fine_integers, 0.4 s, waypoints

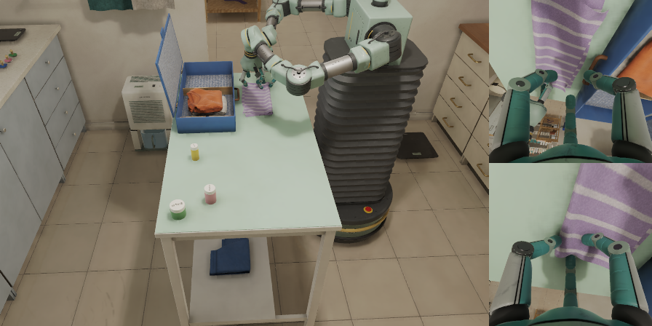R 469 -127 856, 0 0 -100, 97 -26 0, 36, tips 0 -24 147, 25 14 147, -21 12 147. L 552 28 969, 0 -27 -96, 71 68 -19, 48, tips 0 32 147, 27 -16 147, -28 -16 147. Base. Camera 650 1597 1855, -3 -75 -66, -100 5 -1
46881,-12688,85603,-24902,-19144,-91,3555,0,-2427,14661,2474,1403,14681,-2123,1245,14695,55194,2802,96927,11576,27816,-3880,4779,0,3189,14667,2730,-1576,14657,-2799,-1606,14671,0,0,0

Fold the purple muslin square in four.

46813,-12747,85485,-24906,-19151,-20,2003,0,-1625,14664,1884,1051,14687,-1355,791,14704,55200,2800,96926,11574,27820,-3876,4748,0,3199,14665,2744,-1574,14652,-2804,-1620,14665,-2,-2,0
